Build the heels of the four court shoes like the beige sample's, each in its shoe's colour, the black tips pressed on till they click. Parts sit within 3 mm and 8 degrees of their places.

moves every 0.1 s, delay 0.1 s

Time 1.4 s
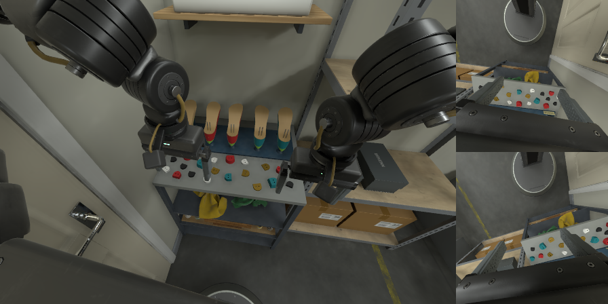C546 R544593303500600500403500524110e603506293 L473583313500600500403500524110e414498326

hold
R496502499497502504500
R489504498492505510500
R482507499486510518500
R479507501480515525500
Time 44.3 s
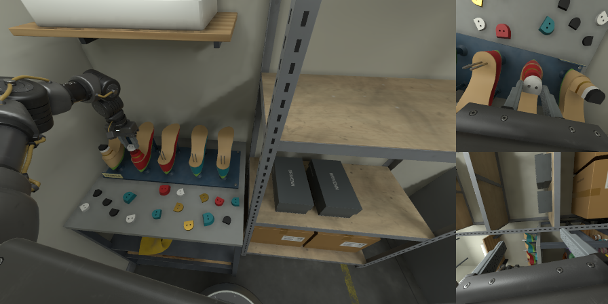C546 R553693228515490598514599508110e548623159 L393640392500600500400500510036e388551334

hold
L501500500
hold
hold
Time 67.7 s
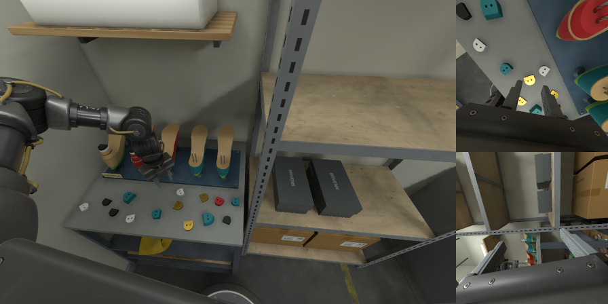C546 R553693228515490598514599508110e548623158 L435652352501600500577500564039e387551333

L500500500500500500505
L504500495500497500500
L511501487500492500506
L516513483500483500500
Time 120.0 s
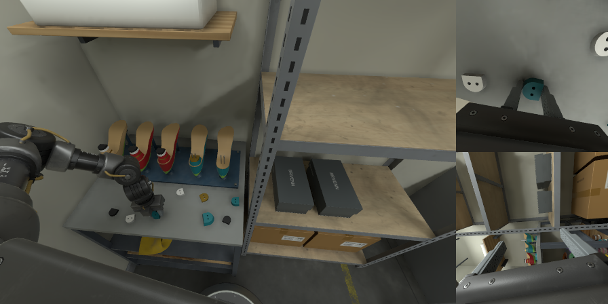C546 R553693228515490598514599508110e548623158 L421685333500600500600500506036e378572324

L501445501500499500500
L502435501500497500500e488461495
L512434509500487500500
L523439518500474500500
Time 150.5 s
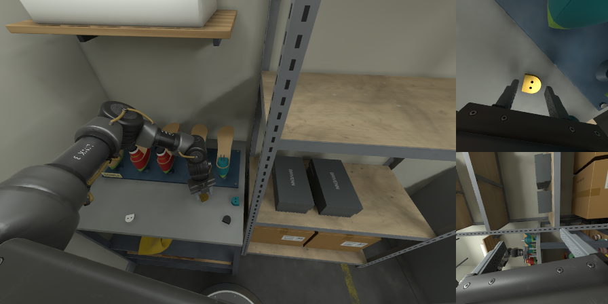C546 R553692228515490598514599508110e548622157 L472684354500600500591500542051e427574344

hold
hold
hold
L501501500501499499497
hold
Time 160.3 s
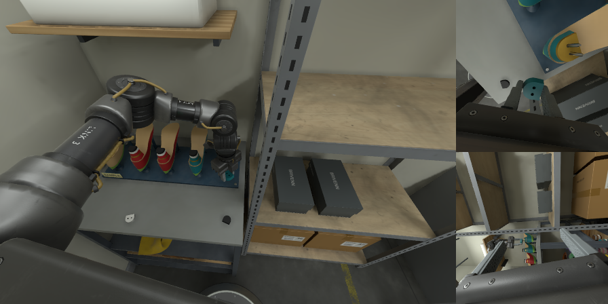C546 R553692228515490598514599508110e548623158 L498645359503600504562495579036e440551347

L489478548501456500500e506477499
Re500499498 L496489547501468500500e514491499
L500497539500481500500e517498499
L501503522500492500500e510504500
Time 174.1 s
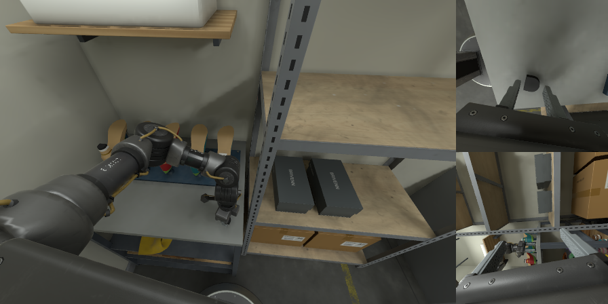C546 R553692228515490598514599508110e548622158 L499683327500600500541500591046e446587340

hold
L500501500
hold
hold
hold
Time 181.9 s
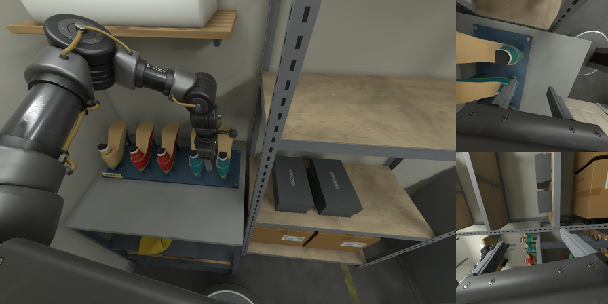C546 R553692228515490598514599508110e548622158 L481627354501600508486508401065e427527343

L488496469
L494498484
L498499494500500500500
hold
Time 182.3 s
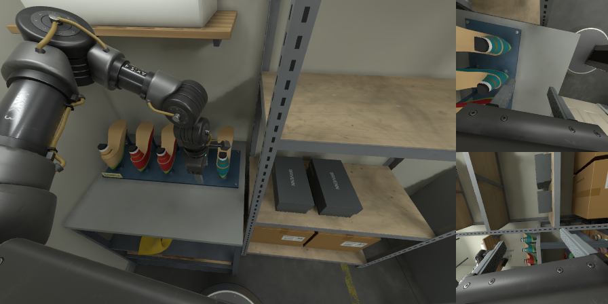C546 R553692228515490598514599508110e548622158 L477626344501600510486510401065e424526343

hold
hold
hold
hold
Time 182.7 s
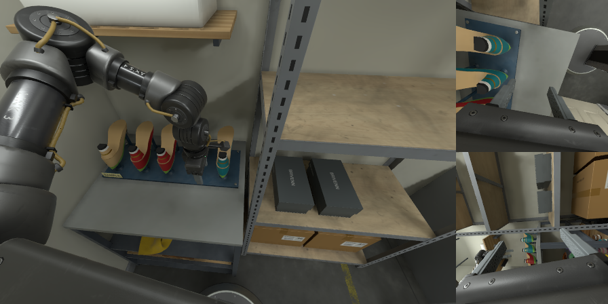C546 R553692228515490598514599508110e548622158 L477626344501599510486510401065e424526342

hold
hold
hold
hold
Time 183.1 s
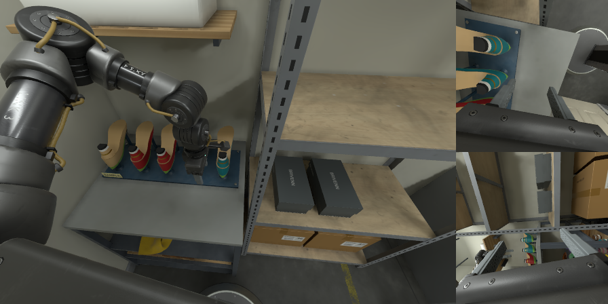C546 R553692228515490598514599508110e548622158 L477626344501599510486510401065e424526342

hold
hold
hold
hold
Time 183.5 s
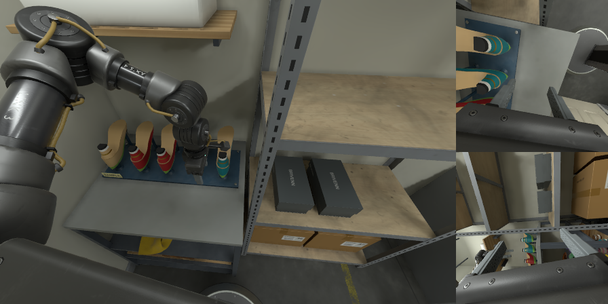C546 R553692228515490598514599508110e548622158 L477626344501599510486510401065e424526342

done
